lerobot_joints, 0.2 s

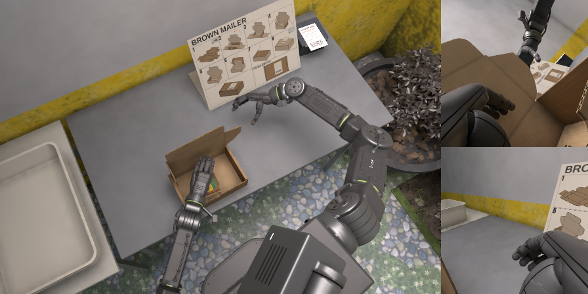R joints 26 58 -35 76 123 -50 -22, 526 -303 920, -11 73 -68, 97 23 9, 70, tips 13 -2 104, 18 80 105, 3 81 106, -11 81 102, -23 79 90. L joints 15 20 -55 96 20 -9 -2, 457 -89 858, 46 -50 -73, -38 64 -67, 81, tips 12 8 104, 17 -86 105, 3 -90 105, -11 -90 102, -24 -88 86. Torso joints 780. Base. Camera 145 100 2050, 28 -22 -93, -62 -78 0
{"right_j1.pos": 26.0, "right_j2.pos": 57.7, "right_j3.pos": -34.6, "right_j4.pos": 76.1, "right_j5.pos": 123.4, "right_j6.pos": -50.3, "right_j7.pos": -22.4, "right_grip.pos": 87, "right_thumb_x.pos": 12.7, "right_thumb_y.pos": -2.0, "right_thumb_z.pos": 104.4, "right_index_x.pos": 17.9, "right_index_y.pos": 80.4, "right_index_z.pos": 105.4, "right_middle_x.pos": 3.3, "right_middle_y.pos": 81.2, "right_middle_z.pos": 105.6, "right_ring_x.pos": -10.6, "right_ring_y.pos": 80.8, "right_ring_z.pos": 102.2, "right_little_x.pos": -22.6, "right_little_y.pos": 79.3, "right_little_z.pos": 90.0, "left_j1.pos": 15.4, "left_j2.pos": 20.3, "left_j3.pos": -55.1, "left_j4.pos": 95.9, "left_j5.pos": 20.0, "left_j6.pos": -8.7, "left_j7.pos": -2.1, "left_grip.pos": 100, "left_thumb_x.pos": 12.3, "left_thumb_y.pos": 8.0, "left_thumb_z.pos": 104.0, "left_index_x.pos": 17.3, "left_index_y.pos": -86.2, "left_index_z.pos": 105.2, "left_middle_x.pos": 3.3, "left_middle_y.pos": -89.6, "left_middle_z.pos": 105.2, "left_ring_x.pos": -10.5, "left_ring_y.pos": -90.4, "left_ring_z.pos": 101.9, "left_little_x.pos": -24.0, "left_little_y.pos": -88.1, "left_little_z.pos": 85.6, "t1.pos": 780.0, "forward.pos": 0.0, "left.pos": 0.0, "turn_left.pos": 0.0}

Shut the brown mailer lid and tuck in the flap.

{"right_j1.pos": 26.2, "right_j2.pos": 55.3, "right_j3.pos": -36.7, "right_j4.pos": 80.0, "right_j5.pos": 120.3, "right_j6.pos": -42.8, "right_j7.pos": -15.3, "right_grip.pos": 87, "right_thumb_x.pos": 12.8, "right_thumb_y.pos": -1.9, "right_thumb_z.pos": 104.5, "right_index_x.pos": 17.8, "right_index_y.pos": 80.0, "right_index_z.pos": 105.4, "right_middle_x.pos": 3.3, "right_middle_y.pos": 81.2, "right_middle_z.pos": 105.7, "right_ring_x.pos": -10.6, "right_ring_y.pos": 80.7, "right_ring_z.pos": 102.2, "right_little_x.pos": -23.0, "right_little_y.pos": 81.4, "right_little_z.pos": 89.8, "left_j1.pos": 15.7, "left_j2.pos": 20.2, "left_j3.pos": -55.5, "left_j4.pos": 94.7, "left_j5.pos": 20.4, "left_j6.pos": -7.1, "left_j7.pos": -2.0, "left_grip.pos": 100, "left_thumb_x.pos": 13.2, "left_thumb_y.pos": 13.0, "left_thumb_z.pos": 102.0, "left_index_x.pos": 17.4, "left_index_y.pos": -88.6, "left_index_z.pos": 104.3, "left_middle_x.pos": 3.3, "left_middle_y.pos": -89.5, "left_middle_z.pos": 105.2, "left_ring_x.pos": -10.4, "left_ring_y.pos": -89.7, "left_ring_z.pos": 101.6, "left_little_x.pos": -24.0, "left_little_y.pos": -87.6, "left_little_z.pos": 86.0, "t1.pos": 779.6, "forward.pos": -0.1, "left.pos": -0.1, "turn_left.pos": 0.0}
